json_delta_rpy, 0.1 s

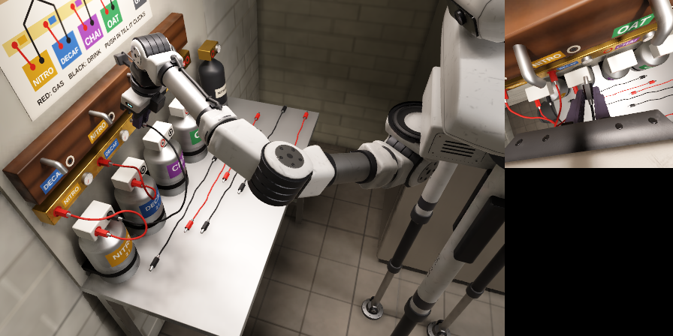R 872 79 400, 40 -4 -91, -13 -99 -1, 17. Base. Camera 356 671 987, 25 -64 -73, -95 -32 -4

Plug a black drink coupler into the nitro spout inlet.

{"arm": {"position": {"x": 9.6, "y": 1.3, "z": 0.8}, "rotation": {"roll": 0.1, "pitch": -0.1, "yaw": 2.2}, "grip": 0.00}}
